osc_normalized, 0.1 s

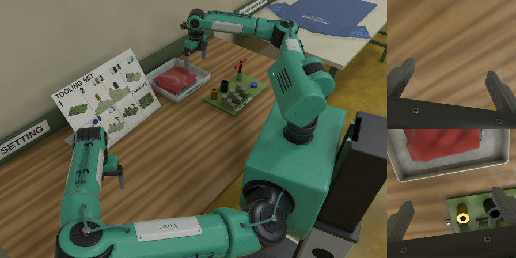R 606 -517 175, 2 1 -100, -26 -96 -2, 110. L 571 231 152, 0 0 -100, -87 -48 0, 100. Base. Camera 27 687 1023, 32 -65 -69, -90 -44 -1

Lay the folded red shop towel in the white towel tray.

[-0.009, 0.009, 0.002, 0.000, 0.000, 0.000, -0.99, 0.000, 0.000, 0.000, 0.000, 0.000, 0.000, -0.82, 0.000, 0.000, 0.000]
